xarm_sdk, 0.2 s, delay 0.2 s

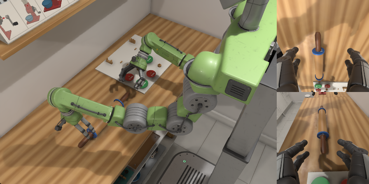R 516 6 112, 1 77 -64, 100 -1 0, 81, tips 19 -49 147, 18 48 147, -18 48 146, -18 -48 147. L 540 384 135, 0 -19 -98, 100 -1 0, 126, tips 19 74 146, 18 -74 146, -18 -74 146, -18 74 146. Base. Camera -80 832 1171, 36 -56 -74, -83 -55 1
right.set_servo_cartesian([516.1, 6.2, 112.2, 179.6, -50.1, 89.4])
right.set_gripper_position(543)
right.move_thumb(18.6, -48.9, 146.6)
right.move_index(18.4, 47.7, 146.7)
right.move_middle(-18.4, 48.0, 146.5)
right.move_ring(-18.4, -48.1, 146.7)
left.set_servo_cartesian([540.4, 384.3, 134.6, 179.8, 10.7, 89.7])
left.set_gripper_position(850)
left.move_thumb(18.5, 73.9, 146.1)
left.move_index(18.4, -74.1, 146.1)
left.move_middle(-18.4, -74.1, 146.4)
left.move_ring(-18.4, 73.9, 146.3)
base.move(0.0, 0.0, 0.0)

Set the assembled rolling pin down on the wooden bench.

right.set_servo_cartesian([516.1, -9.8, 139.6, 180.0, -50.1, 89.5])
right.set_gripper_position(850)
right.move_thumb(18.7, -71.8, 147.8)
right.move_index(18.4, 74.4, 147.0)
right.move_middle(-18.4, 74.5, 146.7)
right.move_ring(-18.4, -73.7, 147.0)
left.set_servo_cartesian([540.5, 384.4, 134.5, 179.8, 10.7, 89.7])
left.move_index(18.4, -74.0, 146.1)
left.move_middle(-18.4, -74.3, 146.2)
left.move_ring(-18.4, 74.1, 146.2)
